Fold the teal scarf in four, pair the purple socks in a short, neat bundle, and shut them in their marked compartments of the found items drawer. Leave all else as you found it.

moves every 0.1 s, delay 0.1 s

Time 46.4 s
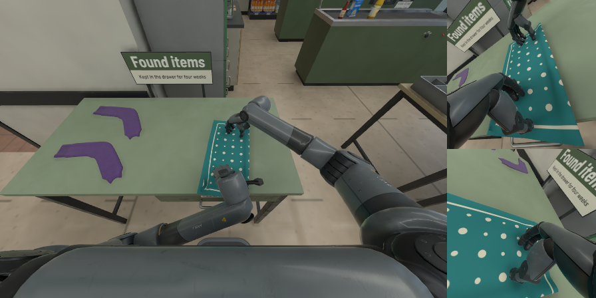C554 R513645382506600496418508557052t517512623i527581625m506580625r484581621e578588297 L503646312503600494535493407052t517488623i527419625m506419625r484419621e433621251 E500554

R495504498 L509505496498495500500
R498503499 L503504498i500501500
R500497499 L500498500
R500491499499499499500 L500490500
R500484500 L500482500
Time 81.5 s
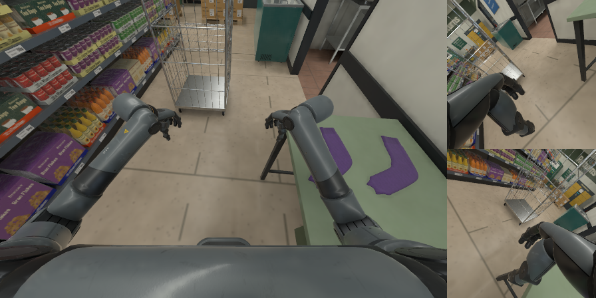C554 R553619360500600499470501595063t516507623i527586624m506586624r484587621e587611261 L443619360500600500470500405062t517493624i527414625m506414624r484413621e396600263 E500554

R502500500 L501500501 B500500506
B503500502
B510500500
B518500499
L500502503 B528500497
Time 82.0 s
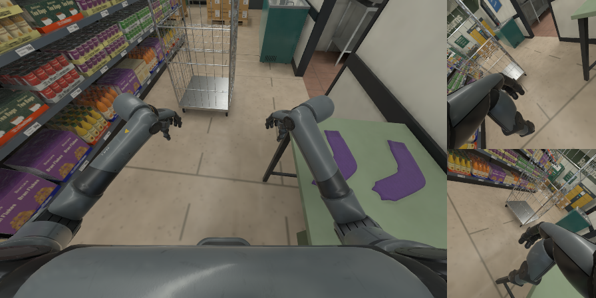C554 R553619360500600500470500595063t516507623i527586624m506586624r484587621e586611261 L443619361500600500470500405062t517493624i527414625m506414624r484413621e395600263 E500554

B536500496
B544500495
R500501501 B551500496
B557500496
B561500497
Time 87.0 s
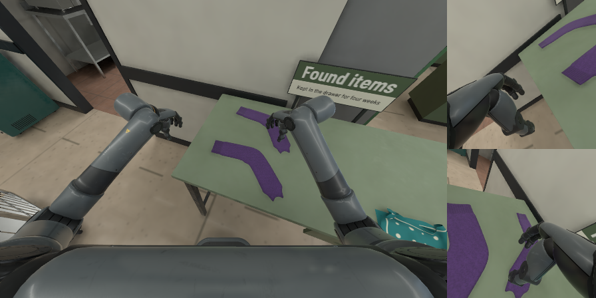C554 R554619360500600499471501596063t516507623i527586624m506586624r484587621e585611263 L444619360500600500470500405062t517493624i527414625m506414624r484413621e395600259 E500554

B505499439
B504499444
R499500499 L499499499 B504499449
B504499454
B503499459
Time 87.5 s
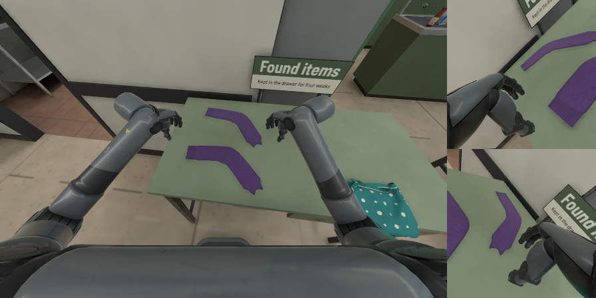C554 R554619360500600499471501596063t516507623i527586624m506586624r484587621e586611262 L444619360500600500470500405062t517493624i527414625m506414624r484413621e395600260 E500554

B503499465
R499499500 B502499471
L499500499 B502499476
B501499483
R499500500500499500500 B501499489
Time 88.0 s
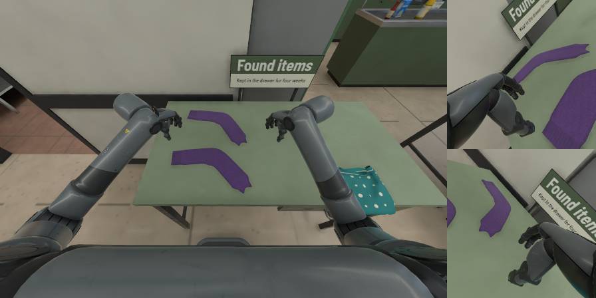C554 R553619360500600499471501596063t516507623i527586624m506586624r484587621e586611262 L444619360500600500470500405062t517493624i527414625m506414624r484413621e395600261 E500554

L499500500 B501499495
B507499499
B516499500
B522499503
B517499507
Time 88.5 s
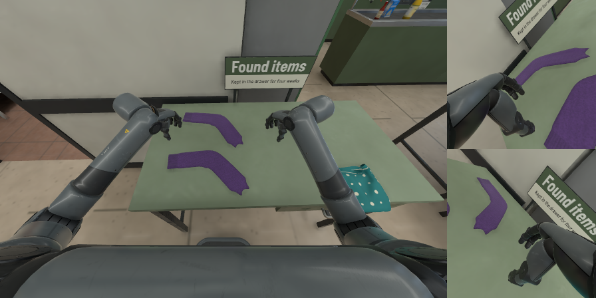C554 R553619360500600500470500595063t516507623i527586624m506586624r484587621e586611261 L444619361500600500470500405062t517493624i527414625m506414624r484413621e395600262 E500554

hold
hold
hold
hold
hold
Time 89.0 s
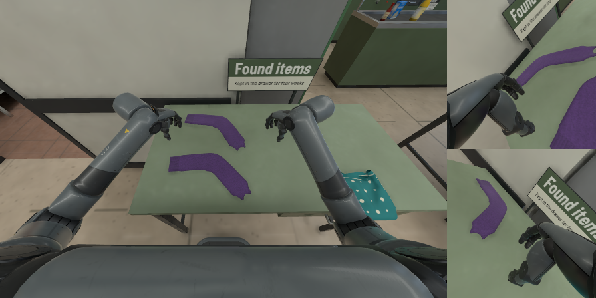C554 R553619360500600500470500595063t516507623i527586624m506586624r484587621e587611263 L444619361500600500470500405062t517493624i527414625m506414624r484413621e396600264 E500554

hold
hold
R499498498
hold
hold
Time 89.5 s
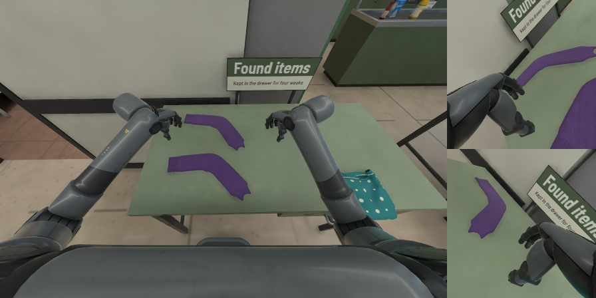C554 R553619360500600499470501595063t516507623i527586624m506586624r484587621e587611262 L444619360500600500470500405062t517493624i527414625m506414624r484413621e396600263 E500554

R497502502500496500500t500502500i500498500r500497500 L501502505t500499500r500503500 B500500500
R494503502500492500500t501509500i500495500m500498500 L501503509500499500500t501492500i500503500m500502500
R491503502500488500500t500503500i500498500m500499500 L502503513t500498500i500501500r500502500
R488504502500484500500t500508500i500495500m500497500 L503504516500498500500t500494500i500503500m500502500
R487505503500483500500t500498500i500501500m500499500 L504505518500498500500t500502500i500501500
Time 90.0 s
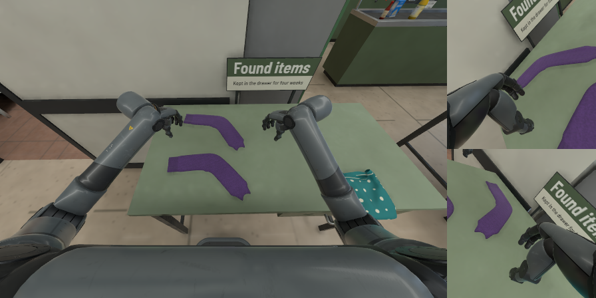C554 R550621360500600499457501590055t517512623i527583624m506585624r484584621e587610263 L444620364500600500471500404056t517489624i527416625m506415624r484416621e397600265 E500554

R487505504500482501500 L503505519500498500500
R486505504500482501500 L503505519501498500500
R486505503500483500500 L503505518501498500500t500501500
R486505502500483500500 L503505517500498500500
R487505503501482501500 L503505518500498500500
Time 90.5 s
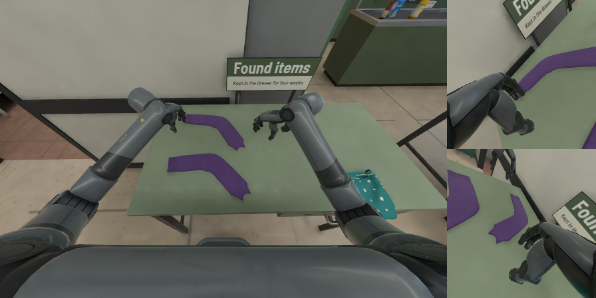C554 R542623362500600499429501571056t517511623i527583624m506584624r484584621e588607268 L446623374500600499475499403057t517490624i527417625m506416624r484416621e401599272 E500554

R487505503500482501500 L503505519501498500500
R487505503500482500500 L503505518501498500500
R487504503500483500500 L503505518500498500500
R486505503500483500500 L503505518500498500500
R486505503500482501500 L503505518501498500500
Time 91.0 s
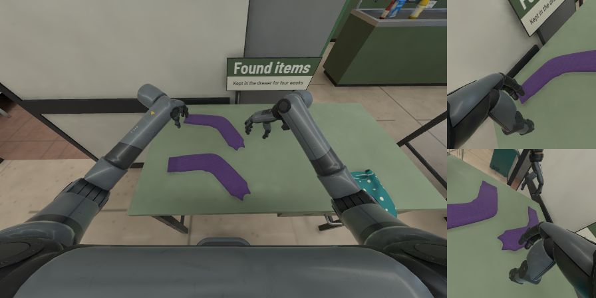C554 R535626364500600499410501543057t517510623i527583624m506584624r484584621e587604275 L448626385500600499479499402057t517490624i527417625m506416624r484416621e407598280 E500554

R487505504500482501500 L503505518501498500500
R487505503500482500500 L503505518501498500500
R486505503500483500500 L503505518500498500500
R486505503500483500500 L503505518500498500500
R486505503500482500500 L503505518501498500500
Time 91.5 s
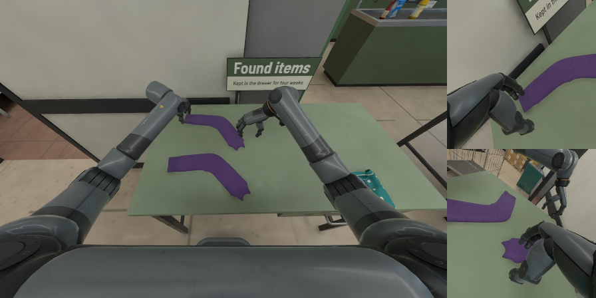C554 R527629366500600499401500510057t517510623i527583624m506584624r484584621e582599285 L449629395500600499482499402057t517490624i527417625m506416624r484416621e413596287 E500554

R487505503500482501500 L503505519501498500500
R487504503501483501500 L503505518500498500500
R486504503501483500500 L503505518501498500500
R486505503500483500500 L503505518501498500500
R487505503500483500500 L503504518
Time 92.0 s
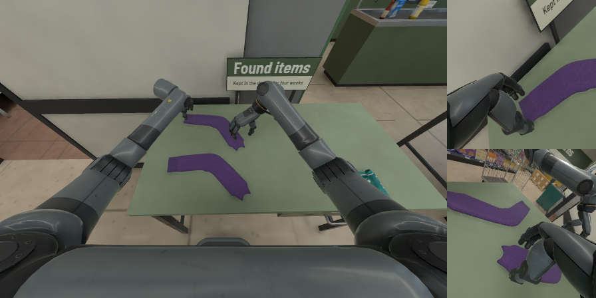C554 R520632368500600500403500477057t517510623i527583624m506584624r484584621e575594294 L451632405500600500486500401057t517490624i527417625m506416624r484416621e420592294 E500554

R488504503500484500500 L503504517500498500500
R490503502500488500500 L502503513
R494502502500491500500 L501502508501499500500
L501501503
hold
